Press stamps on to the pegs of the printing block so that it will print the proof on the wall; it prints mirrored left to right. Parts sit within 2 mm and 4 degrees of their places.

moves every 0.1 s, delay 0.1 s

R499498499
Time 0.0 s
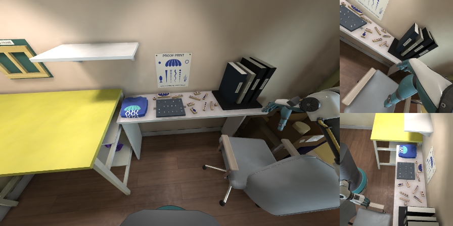C544 R620599344499600500503500600096t515488623i521606624m504606625r487607622l472604602e614588249 E501536

R499496499
R499490499e499494500
R499483499501500500500e497489501
R499476499e495484502
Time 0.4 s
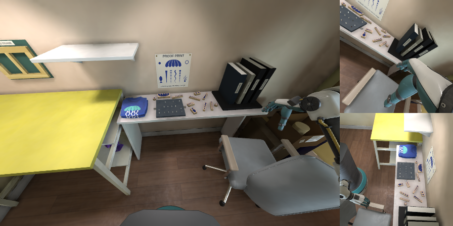C543 R620599344499600500502500600096t515488623i521606624m504606625r487607622l472604602e613589250 E501536

R498474498e493483505
R499470499e493481506
R499472499e493481505
R499476499e494481504
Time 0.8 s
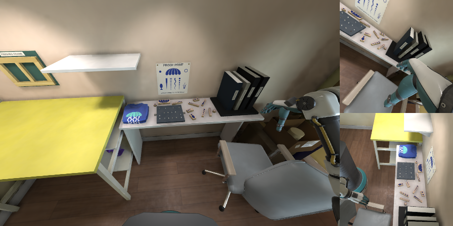C541 R620597349499600501502499600096t515488623i521606624m504606625r487607622l472604602e611591256 E501536

R499478499e494481503
R499477499e494480503
R499476499e495480502
R499478499e495481502
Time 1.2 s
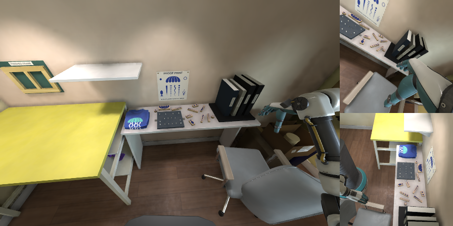C540 R620599352499600500502500600096t515488623i521606624m504606625r487607622l472604602e609594261 E501536

R499479499e496481501
R498479500e496480501
R499478500e496479501
R499477499e496479501
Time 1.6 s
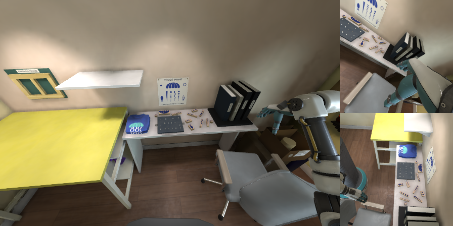C538 R620600355499600501503499600096t515488623i521606624m504606625r487607622l472604602e607595265 E501536

R499479499e497479500
R498478499e497478500
R499478499e497478500
R499480499e498479500
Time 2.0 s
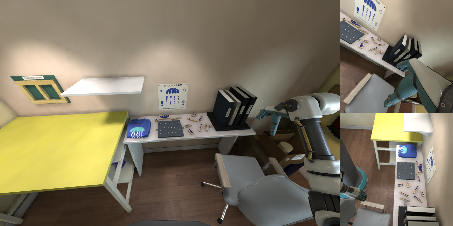C537 R620601358499600501503500600096t515488623i521606624m504606625r487607622l472604602e605597267 E501536

R499485499e498482498
Re500488497
hold
R498499499499500500500
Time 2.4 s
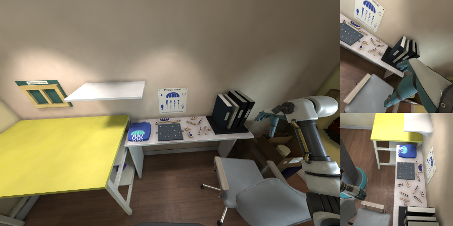C537 R621604359499600500503500600096t515488623i521606624m504606625r487607622l472604602e605597268 E501536

hold
hold
hold
R499497499
R498501499500501500500
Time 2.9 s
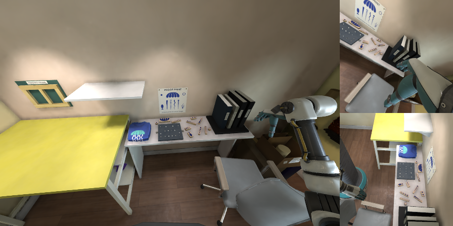C537 R620603359499600499503501600096t515488623i521606624m504606625r487607622l472604602e604597269 E501536

R497510501500504500500
R495521502499508501500
R492532503499511501500
R489542502498514501500
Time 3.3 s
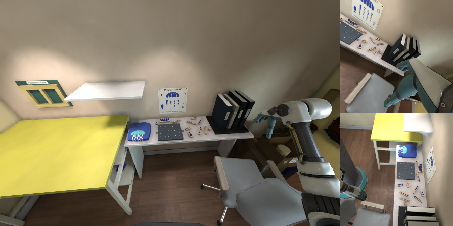C537 R620608359498600499508501600096t515488623i521606624m504606625r487607622l472604602e602599269 E501536

R487551500498516501500
R485557496498518501500
R482561492499520500500
R479562487499520500500
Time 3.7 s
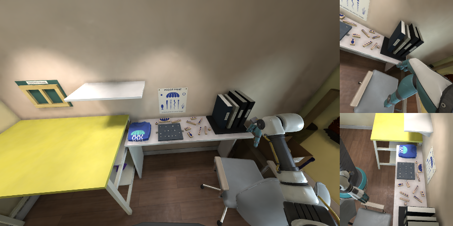C537 R615628359496600497529504595096t515488623i521606624m504606625r487607622l472604602e594611266 E501536

R477561483500519499500
R476559478500519498500
R476553476501518498500
R477546475501515498500
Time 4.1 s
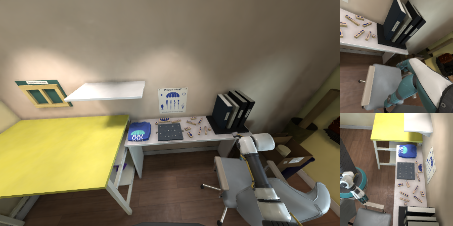C537 R607654354496600497554505584096t515488623i521606624m504606625r487607622l472604602e579625258 E501536

R478538476501513497500
R480531478501511497500
R483524481501508498500
R488516486501505499500
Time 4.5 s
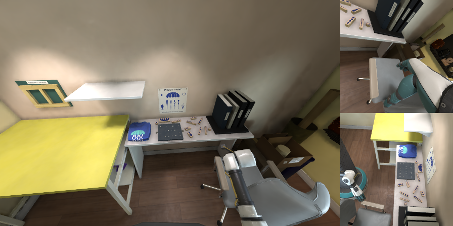C537 R598671344499600499570501572096t515488623i521606624m504606625r487607622l472604602e566633248 E501536

R493508491500503499500
hold
R499499499
hold
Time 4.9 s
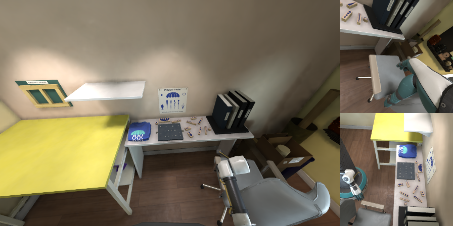C537 R595676340500600500573500568096t515488623i521606624m504606625r487607622l472604602e562635245 E501536

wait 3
R498497500
hold
hold
R499498499
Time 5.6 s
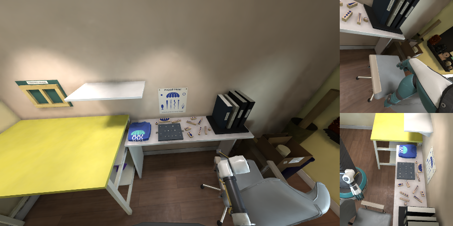C537 R595675341500600500573500568096t515488623i521606624m504606625r487607622l472604602e562635245 E501536

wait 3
Ri501500500r500494501l500499500
Ri502500500m501500500r500467498l502482507
Rm502500500r502438474l505451500
Ri502500500m502500500r502444453l507437474
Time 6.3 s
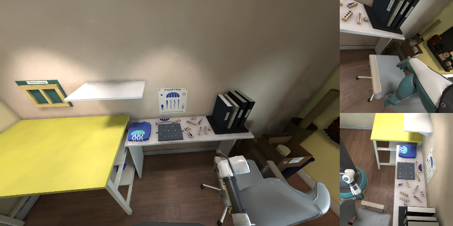C537 R595675340500600500573500568096t515488623i522605624m504606625r487596623l472600604e562635245 E501536

Rr503469452l505456455
Rl503484459
hold
Rl501500496
